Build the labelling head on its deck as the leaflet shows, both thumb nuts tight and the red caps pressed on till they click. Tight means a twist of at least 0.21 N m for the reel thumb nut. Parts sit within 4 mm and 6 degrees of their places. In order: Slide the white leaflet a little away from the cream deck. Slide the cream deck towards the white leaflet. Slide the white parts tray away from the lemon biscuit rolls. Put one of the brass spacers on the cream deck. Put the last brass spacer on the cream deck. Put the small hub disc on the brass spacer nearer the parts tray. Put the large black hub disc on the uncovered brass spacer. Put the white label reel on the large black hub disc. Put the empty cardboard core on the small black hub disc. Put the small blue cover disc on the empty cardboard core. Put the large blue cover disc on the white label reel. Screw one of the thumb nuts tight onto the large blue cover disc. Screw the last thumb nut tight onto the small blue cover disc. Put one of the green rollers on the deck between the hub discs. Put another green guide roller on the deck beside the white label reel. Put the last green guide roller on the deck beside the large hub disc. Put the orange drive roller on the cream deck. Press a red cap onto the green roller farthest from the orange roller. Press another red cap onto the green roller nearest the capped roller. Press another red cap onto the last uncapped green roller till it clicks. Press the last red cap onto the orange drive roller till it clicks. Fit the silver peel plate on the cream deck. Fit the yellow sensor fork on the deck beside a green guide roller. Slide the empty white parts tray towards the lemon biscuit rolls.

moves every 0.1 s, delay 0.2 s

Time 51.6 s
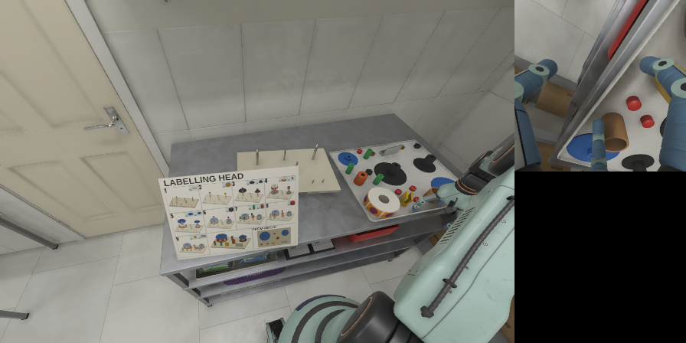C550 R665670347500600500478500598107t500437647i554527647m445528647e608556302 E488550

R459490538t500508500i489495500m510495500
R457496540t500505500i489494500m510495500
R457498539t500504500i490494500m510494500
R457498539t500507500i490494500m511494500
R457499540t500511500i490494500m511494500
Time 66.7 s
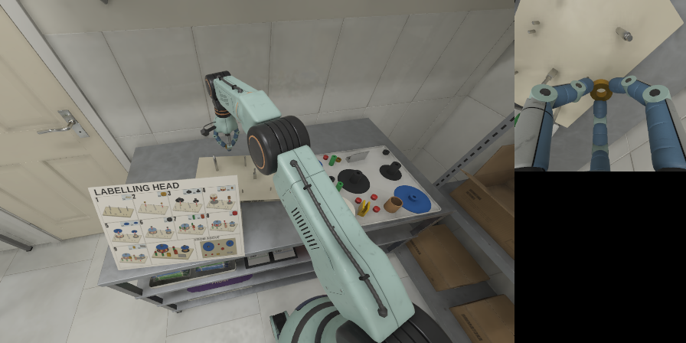C550 R468644402500600500474500597022t500482646i517511646m483510646e509574326 E488550

B500523500
B500519500
B500515500
B500512500
B500508500
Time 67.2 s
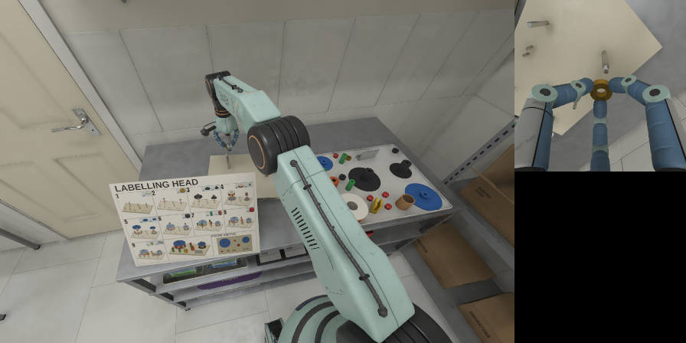C550 R468644402500600500474500597022t500482646i517511646m483510646e510575327 E488550

hold
hold
hold
R504505502
R505509503
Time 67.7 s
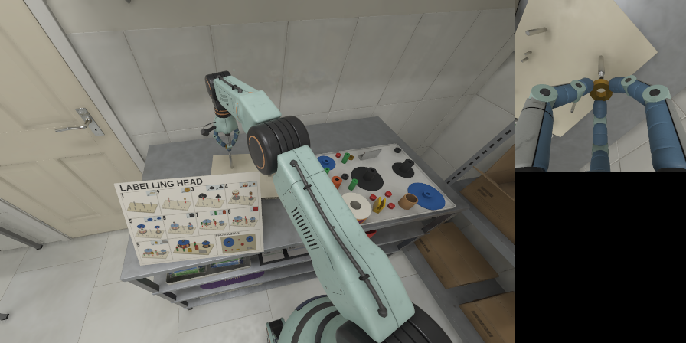C550 R468644402500600500474500597022t500482646i517511646m483510646e509575326 E488550

R504507502
hold
hold
hold
hold
hold
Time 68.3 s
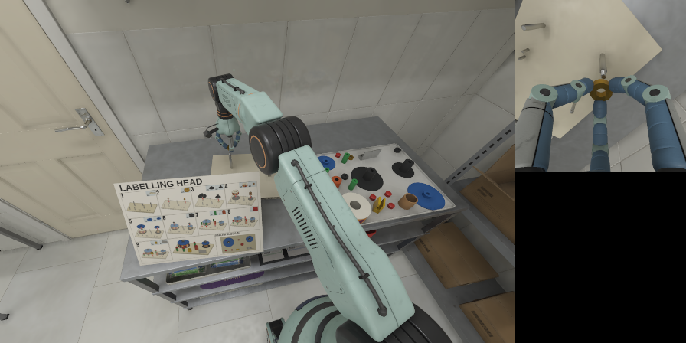C550 R469647403500600500474500597022t500482646i517511646m483510646e510575327 E488550

R498506499
R495512499
R496514499
R498512500
R500511500
R500512500
